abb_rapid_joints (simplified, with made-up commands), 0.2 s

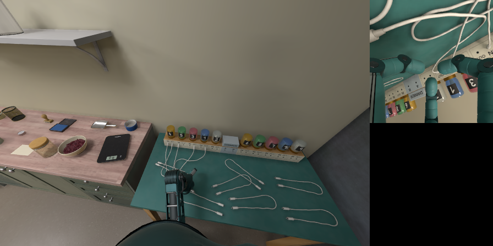R joints 17 -3 115 -23 -109 -4, 415 -190 59, 55 -49 -67, 76 -3 64, 22, tips 0 -20 137, 17 10 136, -17 10 136. Torso joints 720. Base. Head -23 43. Camera 107 -32 801, 68 -28 -68, -39 -92 0
MoveAbsJ [16.6,-2.8,115.5,-22.6,-109.1,-4.2], v10, fine, tool0;
g_MoveTo 21.9;
Set_thumb [0.0,-19.6,136.6];
Set_index [16.5,9.5,136.2];
Set_middle [-16.6,9.6,136.1];
Set_torso [720.0];
Set_base [0.0,0.0,0.0];
Set_head [-22.8,42.9];

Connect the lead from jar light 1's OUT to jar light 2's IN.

MoveAbsJ [18.3,-2.0,115.2,-24.0,-109.6,-16.5], v40, fine, tool0;
g_MoveTo 22.4;
Set_thumb [0.0,-19.5,136.6];
Set_index [16.4,10.0,136.1];
Set_middle [-16.2,9.9,136.2];
Set_base [-0.1,0.0,0.0];
